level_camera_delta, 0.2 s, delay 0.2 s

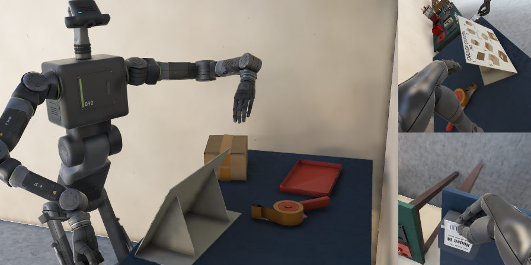R -318 749 1130, 61 24 -75, -26 96 9, 0, tips 15 40 124, 24 50 126, 5 51 124, -10 40 60, -21 40 54. L 146 493 1756, -1 100 -3, 31 3 95, 96, tips 15 23 117, 21 -117 118, 4 -117 119, -12 -118 115, -28 -112 97. Base. Camera 1592, -1 30 95, 100 4 0

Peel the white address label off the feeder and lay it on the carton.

R481471506t502516494i497491496m500494497r500502496l500501498 L500500499t500500500l499498498
